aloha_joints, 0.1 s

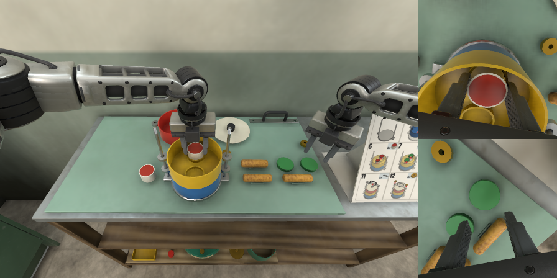R joints 79 58 -92 91 -96 78 -106, 469 -324 96, 1 0 -100, -64 -76 0, 45. L joints 88 17 -102 83 -91 77 67, 471 39 111, 0 0 -100, 0 -100 0, 46. Torso joints 464. Base. Head 0 46. Camera 120 0 518, 69 0 -72, 0 -100 0
[1.534, 0.291, -1.778, 1.450, -1.584, 1.350, 1.164, 0.42, 1.380, 1.008, -1.612, 1.582, -1.682, 1.367, -1.854, 0.41, 0.464, 0.000, 0.000, 0.000, -0.001, 0.803]

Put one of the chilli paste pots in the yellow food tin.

[1.533, 0.290, -1.778, 1.449, -1.585, 1.349, 1.164, 0.58, 1.380, 1.008, -1.612, 1.582, -1.682, 1.367, -1.854, 0.41, 0.464, 0.000, 0.000, -0.001, -0.001, 0.803]
